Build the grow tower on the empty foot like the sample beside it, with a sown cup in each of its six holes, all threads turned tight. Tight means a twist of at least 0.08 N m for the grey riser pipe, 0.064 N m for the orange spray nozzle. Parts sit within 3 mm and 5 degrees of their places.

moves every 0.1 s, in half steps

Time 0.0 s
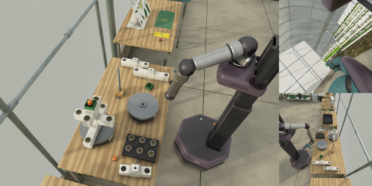C551 R587767521499491600595470498096t515488623i521606624m504606625r487607622l472604602e573698455

R503500501
R501498502
R497496502498498501500
R487490506494496502500
R475484509492494503500
R462478511488490503500
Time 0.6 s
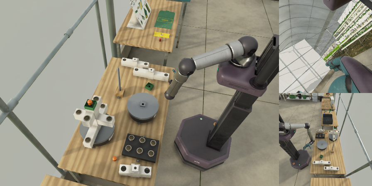C551 R585766522498493600596471500096t515488623i521606624m504606625r487607622l472604602e573696455

R450470514483488504500e486442504
R439462517479484504500e484426506
R427454520476480507500e486410507
R417446519473476506500e489398505
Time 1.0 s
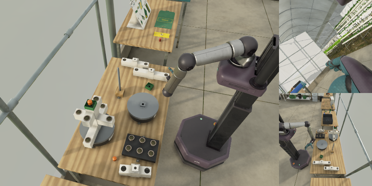C551 R576761524490503600596473510096t515488623i521606624m504606625r487607622l472604602e571686455

R410438519470472506500
R403430517469468504500e498376508
R399422515467464505500e504366514
R397414511466460503500e513360516
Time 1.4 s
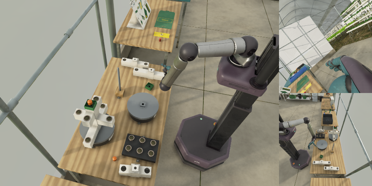C551 R561752526475518595593479529096t515488623i521606624m504606625r487607622l472604602e570668456

R397406508465456502500e523356516
R400402502467454501500e534352516
R405398494468450499500e543358517
R412394487470448498500e554358519
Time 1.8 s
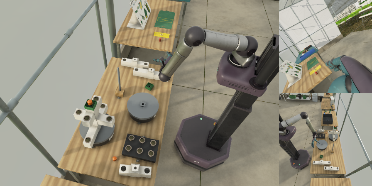C551 R544738527453534582584487553096t515488623i521606624m504606625r487607622l472604602e574645459

R419394480473446496500e562362521
R429392473476446497500e572368522
R440394468479446494500e577378521
R451398463482448495500e583386519
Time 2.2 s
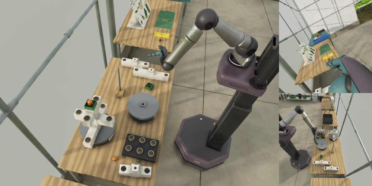C551 R531723522434545560565495576096t515488623i521606624m504606625r487607622l472604602e584624462

R463402460485448496500e585396520
R472408458489450495500e585408520
R482416459491454494500
R489424459494458494500
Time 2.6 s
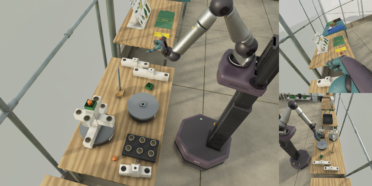C551 R524708515422551537542499591096t515488623i521606624m504606625r487607622l472604602e597609465

R496434462495462496500
R501444466497466495500
R504454471498472497500
R506464477501478497500
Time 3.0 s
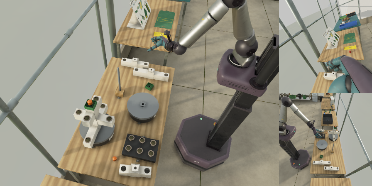C551 R523699508418554521524500597096t515488623i521606624m504606625r487607622l472604602e608601467

R505474482499484498500
R505484489
hold
hold
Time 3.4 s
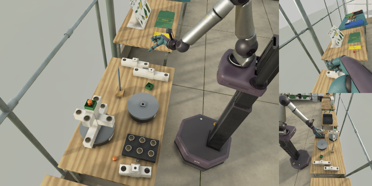C551 R524696506418555515518500598096t515488623i521606624m504606625r487607622l472604602e612598467

hold
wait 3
R507498503
hold
hold
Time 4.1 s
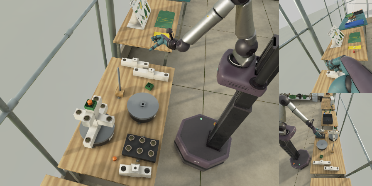C551 R524696506418555515518500598096t515488623i521606624m504606625r487607622l472604602e613598468

hold
hold
B503501500
B514505500
B529510500
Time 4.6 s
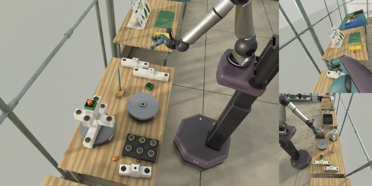C551 R522695506417554515518500598096t515488623i521606624m504606625r487607622l472604602e611598468

B540514500
B540514500
B530510500
hold
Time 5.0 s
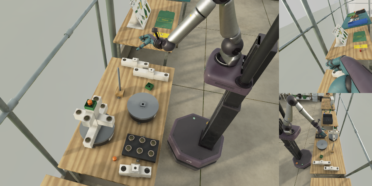C551 R504697508418555515518500598096t515488623i521606624m504606625r487607622l472604602e595598469

hold
hold
hold
hold
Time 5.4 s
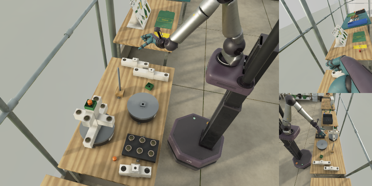C551 R507696508417554515517500598096t515488623i521606624m504606625r487607622l472604602e595598470

hold
hold
hold
hold
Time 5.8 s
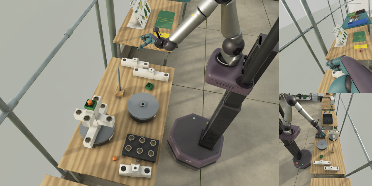C551 R506696508417555515518500598096t515488623i521606624m504606625r487607622l472604602e595598470

hold
R503498501
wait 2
R504500502
R504506502e500506500
R504516502e500518500
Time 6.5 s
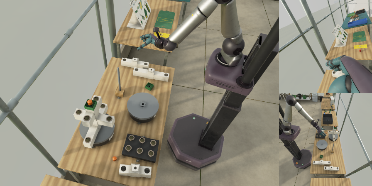C551 R506697508417555515518500598096t515488623i521606624m504606625r487607622l472604602e595598470

R503528501e500530500
R503542501e500544500
R503556501e497554499
R503568501e490564499
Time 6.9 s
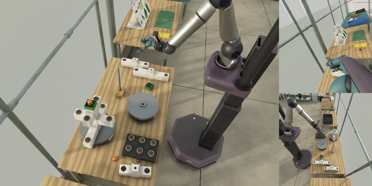C551 R506704508418555515518500598096t515488623i521606624m504606625r487607622l472604602e594604470

R504570502e490566499
R504564502e494562499
R504560502e497560499
R503554501e502558499
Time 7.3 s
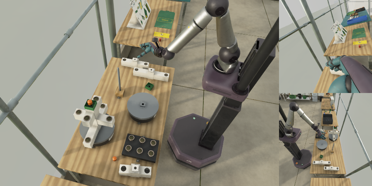C551 R506714508418555515518500598096t515488623i521606624m504606625r487607622l472604602e593614469

R503556501e502558499
R503556501e502560499
R503558501e500560500
R503560501e498560501
